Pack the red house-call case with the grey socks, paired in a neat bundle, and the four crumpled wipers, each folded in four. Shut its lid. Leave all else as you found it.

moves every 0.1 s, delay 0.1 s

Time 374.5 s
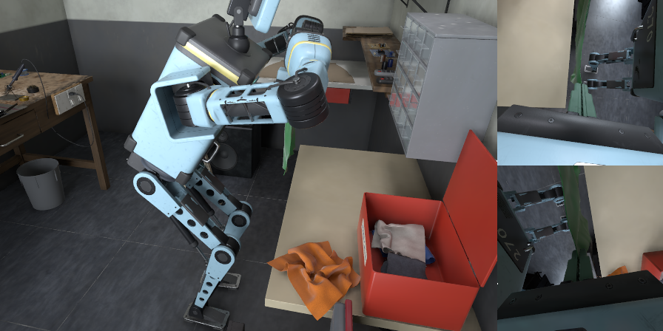C529 R532602515485599500597514479002e531565441 L544602571478588457406492534001e549571669

R498515497e498506494 L498516497501500500500
R497523496501501500500 L498524495
R497528495502501500500 L497529494502500499500
R496531494502500500500 L496531494
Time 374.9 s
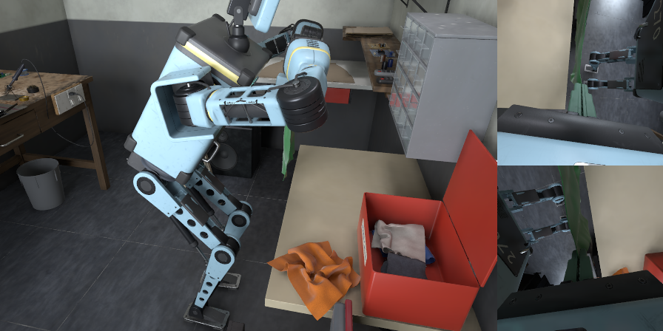C529 R531610514485599501597514478002e530570438 L544610570478588459406492534001e550574668

R498531494502500499500 L497530494501500499500
R504529493501500498500 L505529493501500499500e508508494
R511528492500500497500 L512528492500499497500
R515527491499500496500 L516527491499499496500
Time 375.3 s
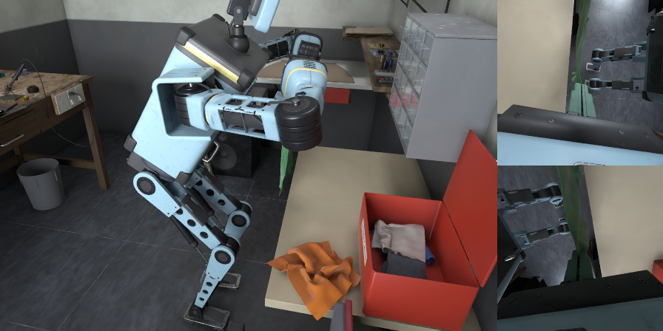C529 R531623511487599503597513479002e528579434 L544623567479589460406493534001e554578665

R516527491499500495500 L516526491499499496500
R516527492499500496500e495511492 L516526492499499496500
R517526491499500496500 L517526491499499496500
R520523492499500494500 L520523492499499495500
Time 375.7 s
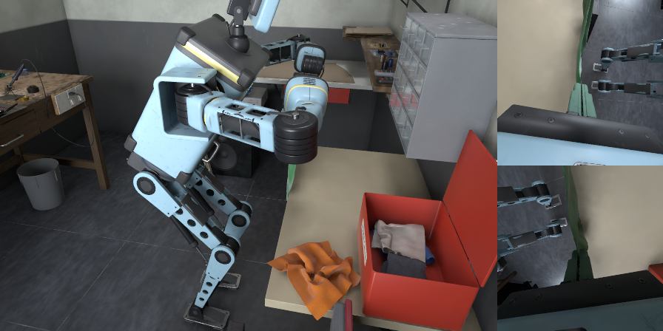C529 R538634507493600501597507479002e526585431 L551635563485590459405499533001e557583662

R524520493499500493500 L523520493499499495500
R526518494499500493500 L527517493499498494500e505505494
R529516494499501493500 L529516493498498493500e504504495
R529515494499501492500 L529515494498498493500e503505496
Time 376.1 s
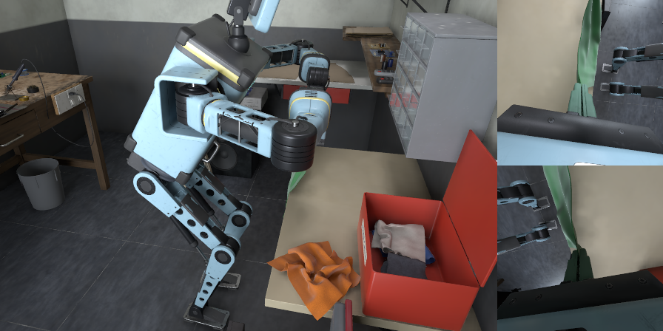C529 R549643504502600500598498479002e526589431 L562643559493590457405507531001e559586660

R529515494498500492500 L529514494499498493500
R530513494498500492500 L530513494499498493500
R531511493498500492500 L531511494499498493500
R532509493499500492500 L531508493498498492500
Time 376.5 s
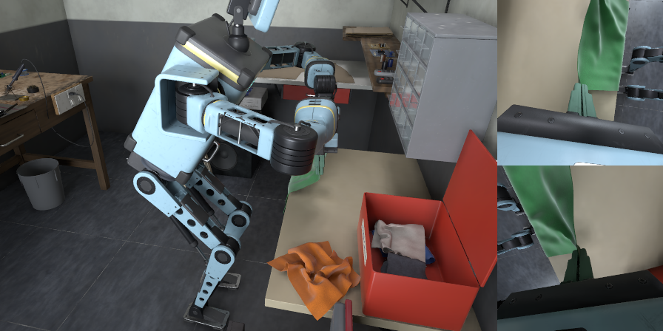C529 R562649501513599497597487478002e526591432 L574649557503589455406517528001e561589656

R532507493499500492500 L532506493498498491500
R532506494499500492500 L532506493499498492500e506502491
R532506494498500492500 L532506493499498492500e506502491
R533506493498500492500 L533505493498498492500e506503489
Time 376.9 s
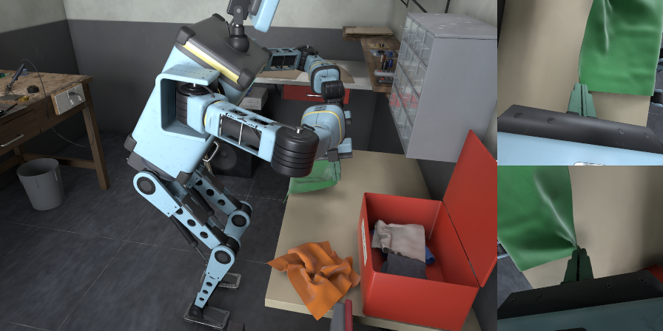C529 R575652498524597495595476479002e527593433 L588652553515587454408529525001e563591653

R533505493499500492500 L533505493498498492500e505503491
R532504493499500492500 L533503493499498492500
R531503493498500493500 L531502493499498493500
R525502495498500494500e504499505 L525501495499498495500
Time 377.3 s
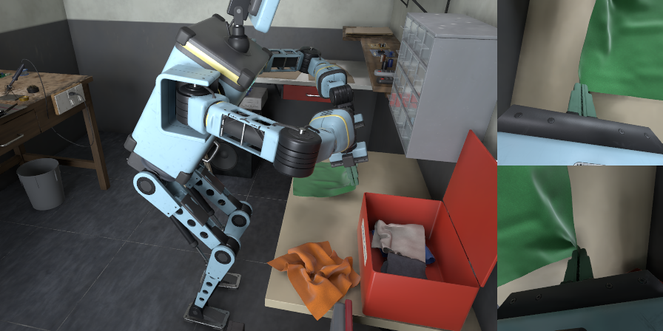C529 R589654495534594493591465480002e529594436 L602654550526584452411540522001e565592648

R517501497499500495500e502498502 L517501497500499496500
R509500498 L509500498
R503500499
hold
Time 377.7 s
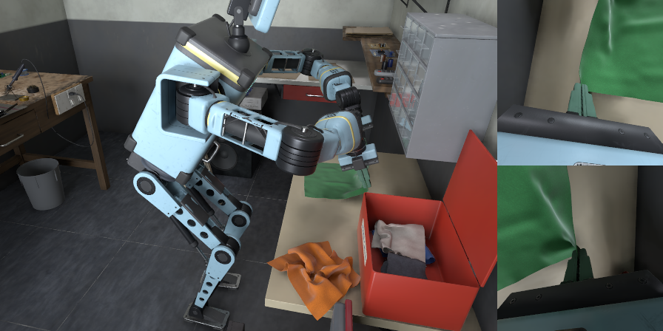C529 R596655494539592491589460480002e530594437 L609655549530583452413544521001e566593646

hold
hold
R495497500 L493497501500500501500
R491493500 L486493502501500502500
R486489501 L480488503502500503500
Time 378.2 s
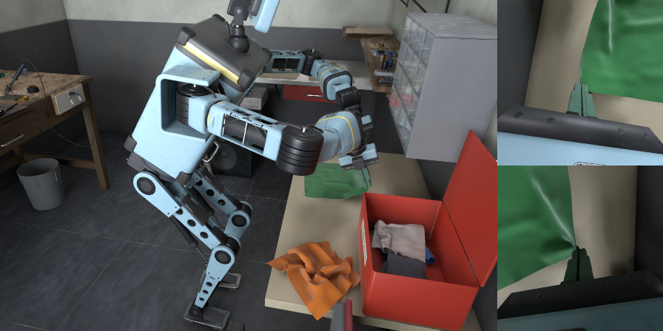C529 R594654494539592491589460480002e529593436 L607654549529583452412543521001e566592647

R482488501 L475487504503501504500e498487506
R479490502 L471489504503501503500
R478493503 L470492504503500502500
R477496504 L469494505502500502500
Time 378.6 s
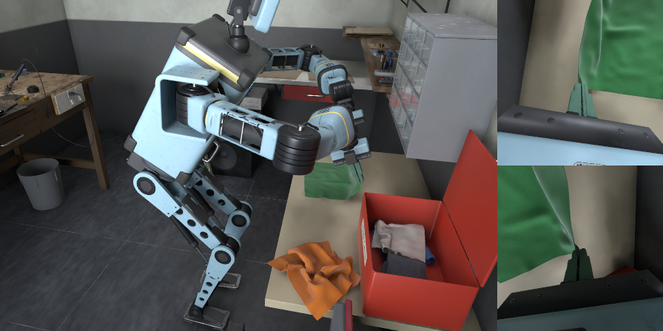C529 R586650494539592491589460480002e527591433 L595649551525586456411539524001e565588650

R478497503 L470495505502500502500
R478498503 L470497505
R477500504 L470499505502500501500e498496503
R478505504 L470505505502500502500
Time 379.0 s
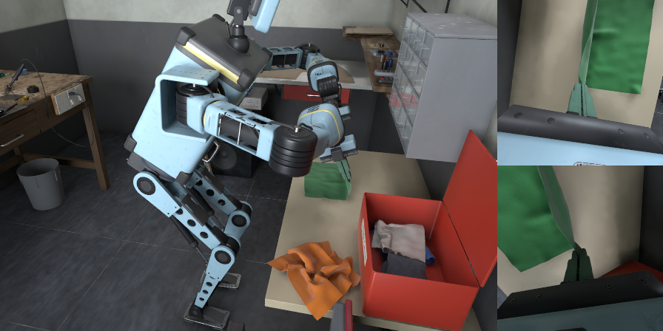C529 R577648496540591491589460480002e525591430 L582647553524587458410536524001e563588653

R479509503e497503497 L471510504502500502500e497517502
R479511503e497503497 L471513504502500503500e494537503
R480510503 L472512504502500503500e491545502
R484508502 L477510503e491538501
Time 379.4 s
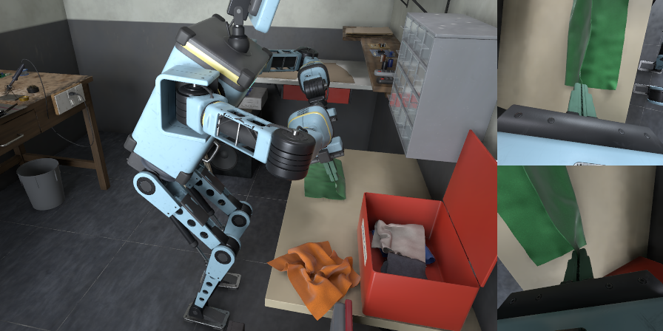C529 R567652498539592491589460480002e524593429 L570651555521590461409532525001e561600654

R489505502 L485506502501500500500e494524500
R494504501 L493503501e497512499
L498501500
hold
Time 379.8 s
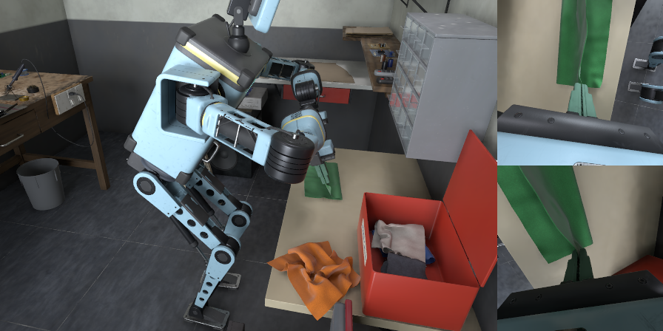C529 R563654498539592491589460480002e523594429 L564653556520590462409532526001e559607654

L500501500500500501500
L500500500
hold
hold
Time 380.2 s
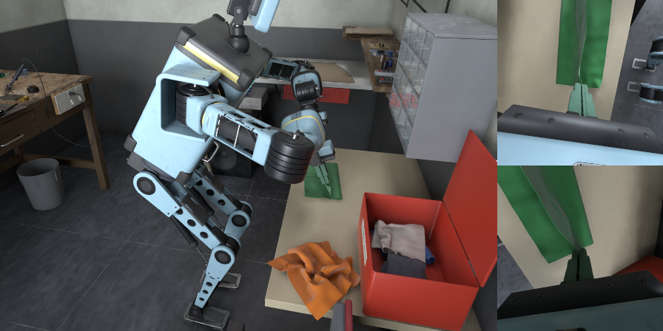C529 R563654498539592491589460480002e523594429 L564653556520590462408531526001e559607654

R497503500500500499500 L497504500501502500500
R493507500 L494508500502504499500
R489511500500500498500 L491512500504506499500
R487513500499500497500 L490515501504506499500
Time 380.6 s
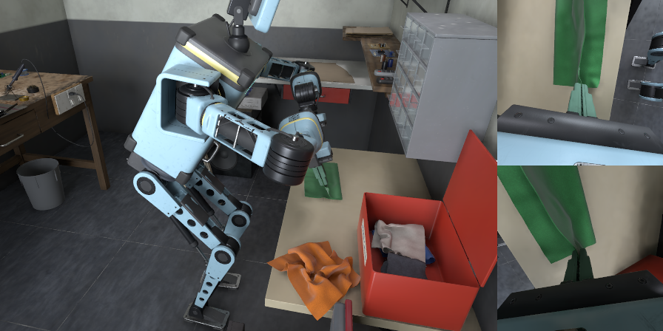C529 R561657498541591491589458480002e523596429 L562656556518591464410531532001e559608653

R487516501499500497500 L491518501504505499500
R489516501499500497500 L491520501504505499500
R492514501500500497500 L494516500504503500500
R496510501500500498500 L496511500503502500500
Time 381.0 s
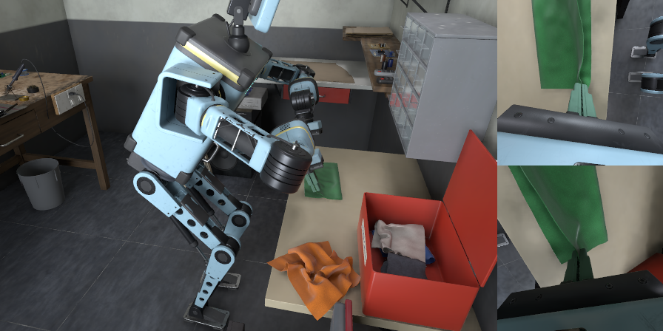C529 R556663499545589490587454481002e522601429 L558664556517593468413530539001e559612651

R498505500 L498506500
hold
hold
hold
R499499500500500500520 L499500501500500500524
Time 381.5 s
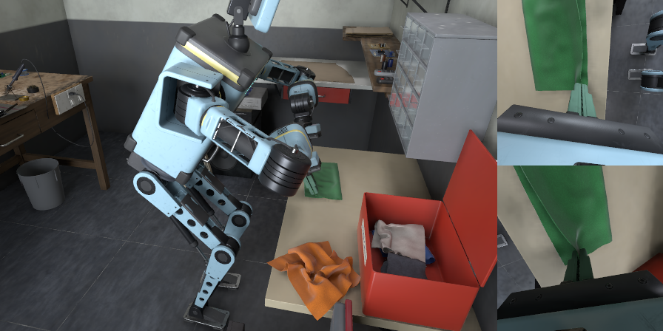C529 R556664499545589490587454481002e521602429 L558665556517593469413529541001e559613650

R498498500 L499499501
R497497501 L498498501e497506501
L498498501e496508501
R499499500 Le497505501
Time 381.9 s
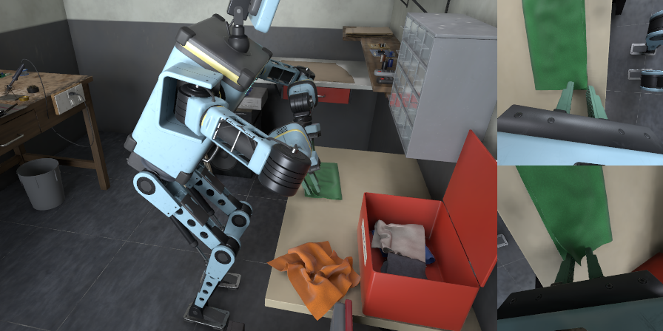C529 R555664499545589490587454481022e521602429 L557665557517593469413529541025e558615650

R499499500
hold
hold
R495495501500500501508 L497491502503502500511
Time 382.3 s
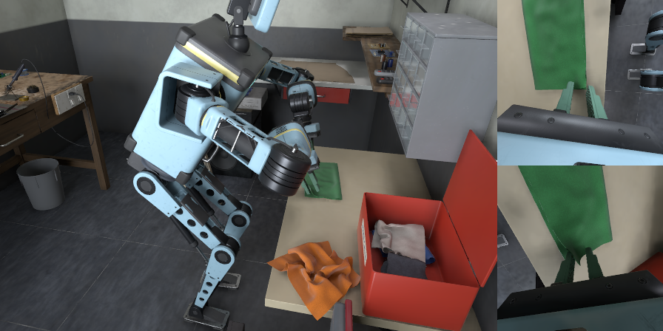C529 R554663499545589490587454481022e521602429 L557665557517593469413529541025e558615651

R490488501500500502500 L496482503505505499500
R489480499501500505500 L500480502506510498500
R490475496502500508500 L505484502507515497500
R494474494503501508500 L508487501507517497500
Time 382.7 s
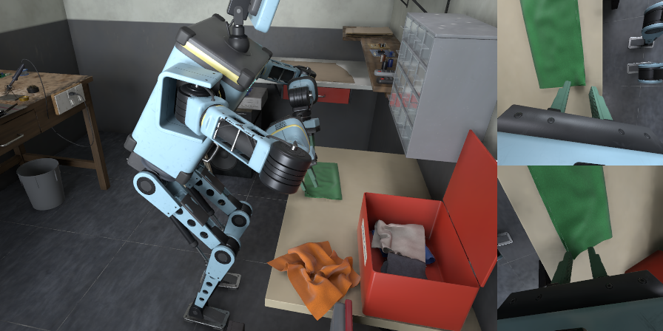C529 R551657499540591491589459480030e521597427 L556658558516595474419528552036e562610648

R498477493503503507500e494481491 L508488501507517497500
R500485493503507505500e495487492 L507487501507516496500
R502491494504510503500e495494494 L508488501506517496500
R502495495505511502500 L508492501506517497500
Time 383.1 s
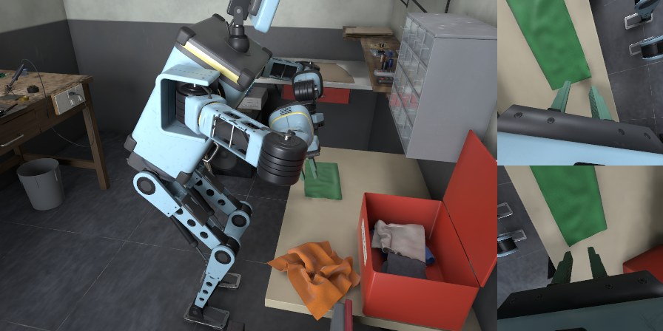C529 R549649496532595493590468472030e518592424 L560652558515597480437525573036e565604645

R503495495505512501500 L507495500506517497500e505488495
R503496495505512501500 L506497500506517497500e505489495
R503495495505511501500 L507498499505518498500e504491495
R502495495505511502500 L506498499505518498500
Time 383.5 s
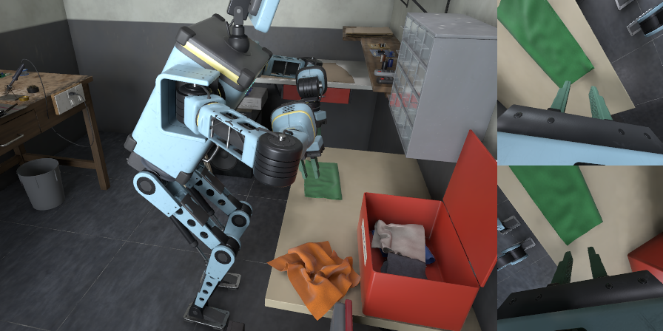C529 R551647494529596496584472454030e515592422 L563650558515598484459521589036e567600643

R503494495505511502500 L506497500505517497500
R503495495506511501500 L506498500506517497500
R502495496505511501500 L506498500506517498500
R502495495505511502500 L507498500506517498500
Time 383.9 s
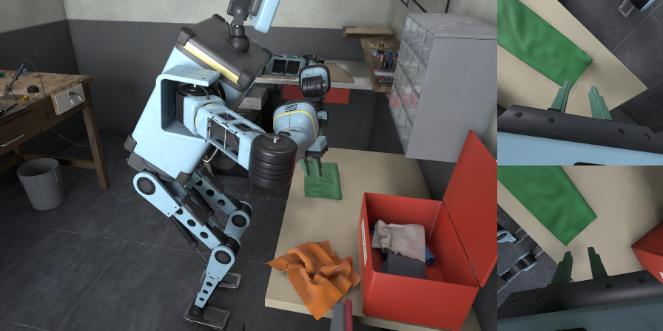C529 R552644492527596499576478439030e512592419 L566649558514598488485514598036e568597641

R503496495505511502500 L507498500505517498500
R503497496504509501500 L505498499504513498500
R501497498503506500500 L503499499503509498500
L502499500
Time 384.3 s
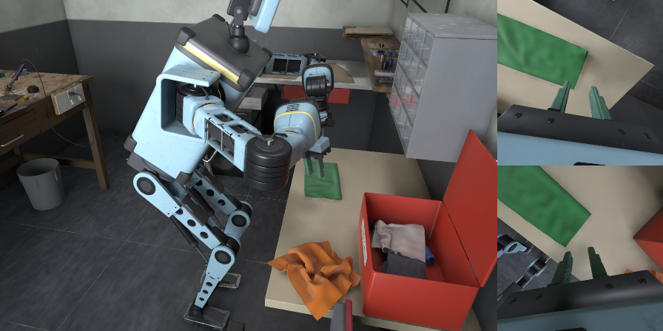C529 R553643490525597501567484427030e510592418 L568649558515599492507508599036e569595639

hold
L500500500500500500500
hold
R500500499500501500500 L500501499
R500498494502504501500 L501507498499501500500
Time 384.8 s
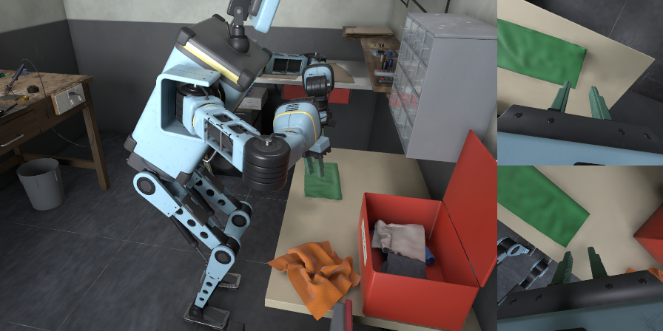C529 R553642490525597502566485426030e510592418 L568649558515599492510507599036e569595639

R499496489504509501500 L502514495499502501500
R498495483505514501500 L503521492499503501500e500509495
R497494479507516501500 L503527490500504501500e501510493
R497492476508518501500 L503529491499503501500
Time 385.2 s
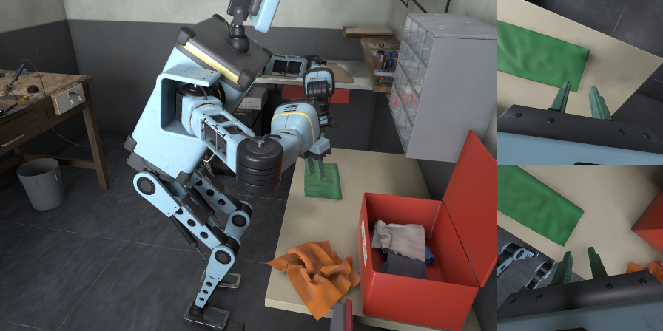C529 R552640484524597504553490416030e502591413 L569655555514599490513508599036e569599637

R497493477508518502500 L502529493499502501500
R498494483506514501500 L501523496
R499496488504509501500 L500516498500501500500
R499498494502505500500 L500508499
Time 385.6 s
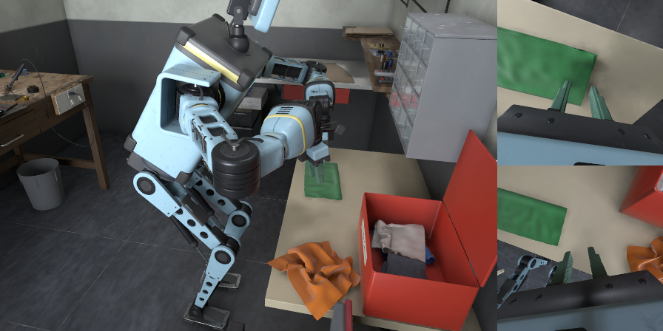C529 R551638476524597509533500406030e492590409 L570667553512599490516509598036e569605635

R500499498500502500500
hold
R501500500
hold
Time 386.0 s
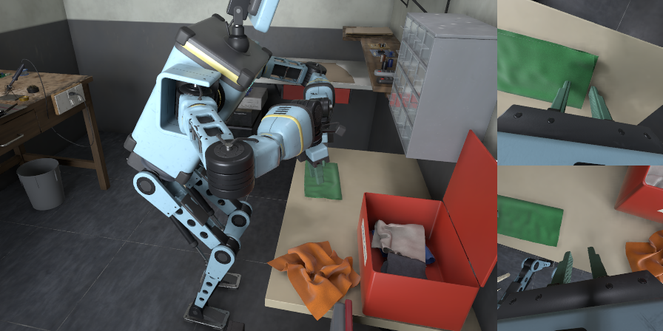C529 R551637475524597509530501405030e492590409 L570667553512599490516508598036e569605635

hold
L500503500499500500464
hold
hold
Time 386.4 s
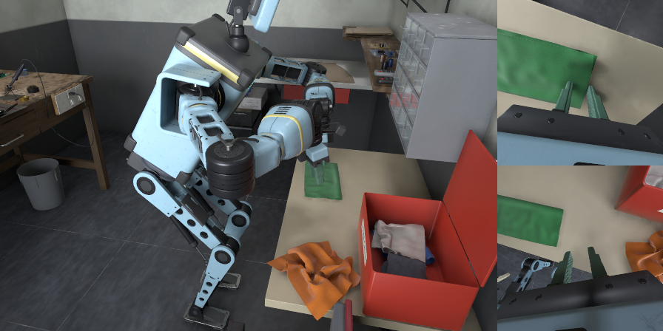C529 R551637475524597508530501405030e492590409 L570667553512599490516508598013e569605635

hold
hold
hold
hold
